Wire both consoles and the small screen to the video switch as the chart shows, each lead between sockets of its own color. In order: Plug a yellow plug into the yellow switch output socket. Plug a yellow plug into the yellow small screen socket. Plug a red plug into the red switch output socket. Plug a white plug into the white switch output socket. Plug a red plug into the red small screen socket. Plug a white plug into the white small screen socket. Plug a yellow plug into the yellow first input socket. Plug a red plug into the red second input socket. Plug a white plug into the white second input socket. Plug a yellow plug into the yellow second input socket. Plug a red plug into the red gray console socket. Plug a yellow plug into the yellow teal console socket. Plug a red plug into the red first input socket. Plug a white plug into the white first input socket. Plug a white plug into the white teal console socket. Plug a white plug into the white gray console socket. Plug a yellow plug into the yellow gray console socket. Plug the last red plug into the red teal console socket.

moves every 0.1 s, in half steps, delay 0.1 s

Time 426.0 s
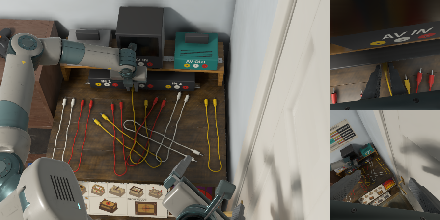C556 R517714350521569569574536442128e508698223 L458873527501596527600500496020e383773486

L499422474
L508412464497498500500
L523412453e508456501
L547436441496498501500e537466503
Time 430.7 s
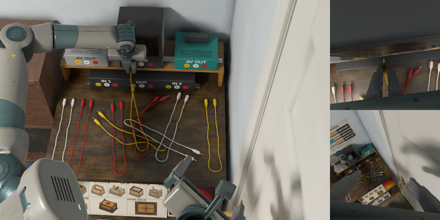C556 R517714349521569569574536442128e508699224 L458849530501597526600500496011e379762485

L499498511
L501498513
hold
hold
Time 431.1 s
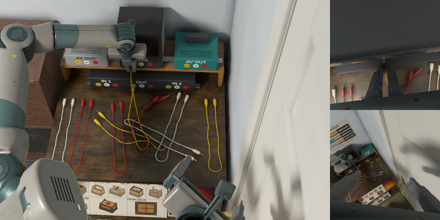C556 R517714349521569569574536442128e508699224 L458849532501596526600500496011e380763485

hold
hold
L499498514
L500496521
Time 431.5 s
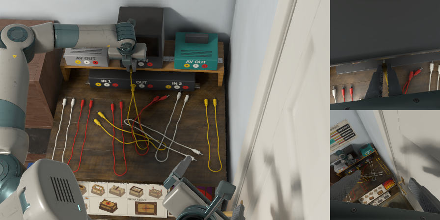C556 R517714349521569569574536442128e508699224 L458849532501596526600500496011e380763485

L501496528
L501498528
L500498527
L500498518
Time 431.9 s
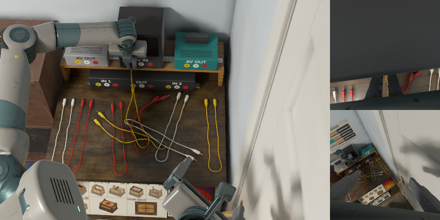C556 R517714349521569570574536442128e508699224 L458849535501597525600501496011e382763485

L498498507
L497498497e494492500
L498498494
hold
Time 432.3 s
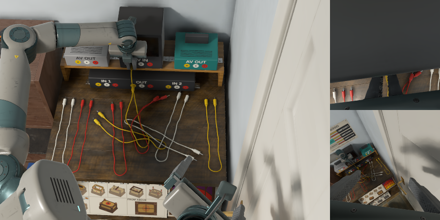C556 R517714350521569569574536442128e508698224 L458849535501596526600500496011e382763485

L498496494
hold
hold
hold
L499496496500500500510
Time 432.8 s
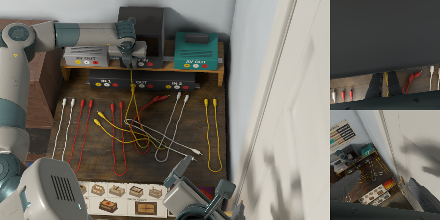C556 R517714350521569569574535442128e508699224 L458849535501596527600500496011e381762485

L499496498500500500509
hold
hold
hold
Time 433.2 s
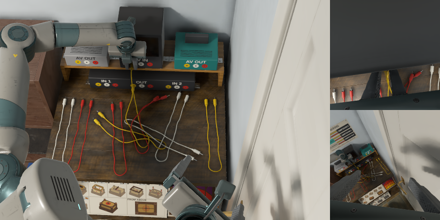C556 R517714349521569569574536442128e508699224 L458849535501596527600500496020e381762485

hold
hold
hold
hold
